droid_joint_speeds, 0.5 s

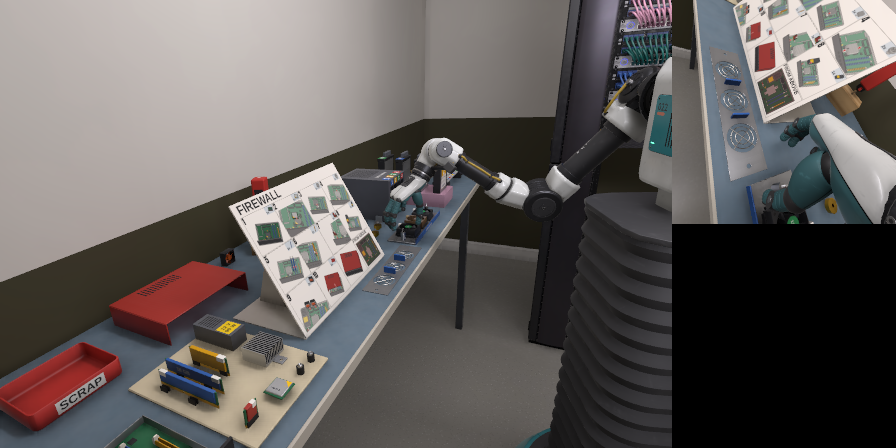R joints 30 12 94 29 -90 -23, 563 -249 74, 0 0 -100, 87 49 0, 69, tips 15 7 124, 24 91 125, 6 91 125, -10 40 65, -21 39 59. Torso joints 395. Base. Camera 563 857 479, 18 -92 -34, -98 -16 -6

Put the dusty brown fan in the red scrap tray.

[-0.27, 0.39, 0.08, -0.40, 0.27, 1.15, 0.24, 0.000, -0.010, 0.000, 0.000, 0.000, 0.000, 0.000, 0.002, 0.000, -0.002, 0.000, 0.000, 0.000, 0.000, 0.000, 0.000, 0.000, 0.000, 0.000]
